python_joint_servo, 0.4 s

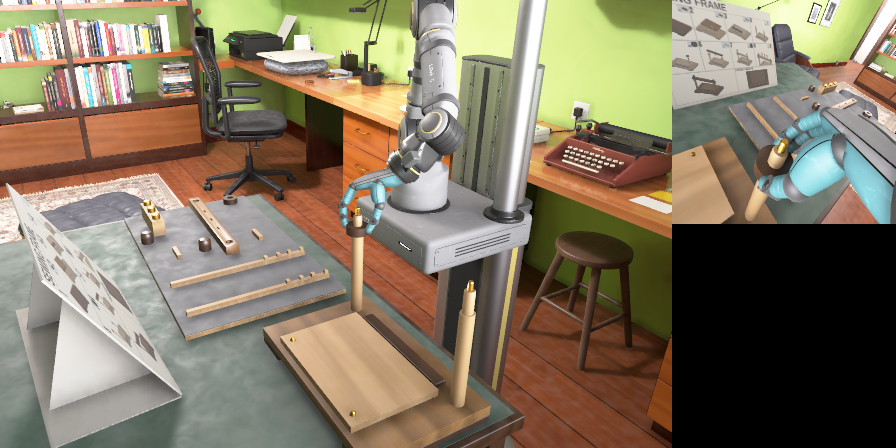R joints -59 1 -2 127 -52 63 158, 357 208 207, 40 21 -89, 47 -88 0, 32, tips 13 16 104, 20 61 105, 5 61 105. Torso joints 592. Base. Camera 829 972 620, -44 -79 -42, -87 49 0
arm.servo_j([-1.034, 0.013, -0.034, 2.225, -0.906, 1.096, 2.758])
arm.gripper.move(0.032)
arm.move_thumb(0.013, 0.016, 0.104)
arm.move_index(0.020, 0.061, 0.105)
arm.move_middle(0.005, 0.061, 0.105)
torso.move(0.592)
base.move(0.000, 0.000, 0.000)

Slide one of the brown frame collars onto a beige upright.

arm.servo_j([-1.034, 0.014, -0.034, 2.224, -0.905, 1.096, 2.757])
arm.gripper.move(0.035)
arm.move_thumb(0.012, 0.015, 0.104)
arm.move_index(0.020, 0.062, 0.105)
arm.move_middle(0.005, 0.062, 0.105)
